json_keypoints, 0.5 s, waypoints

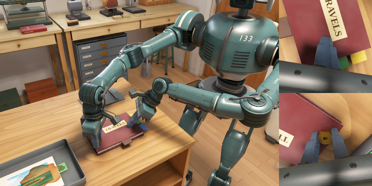R 630 -206 39, 0 -1 -100, 86 50 -1, 24. L 481 -183 41, 41 -40 -82, -69 -72 0, 0. Base. Camera 956 269 617, -63 -54 -55, -66 75 1
{"right": {"points": [630.6, -205.7, 159.2, 611.4, -217.3, 39.3, 649.0, -195.4, 39.0]}, "left": {"points": [431.1, -135.6, 139.5, 473.9, -190.4, 41.2, 487.7, -176.0, 41.3]}, "base": [0.0, 0.0, 0.000]}

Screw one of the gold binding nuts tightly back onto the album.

{"right": {"points": [630.4, -205.8, 159.8, 616.8, -196.5, 39.7, 643.1, -217.0, 39.8]}, "left": {"points": [431.9, -135.6, 136.1, 474.2, -189.7, 37.2, 488.1, -175.1, 37.2]}, "base": [0.0, 0.2, 0.000]}
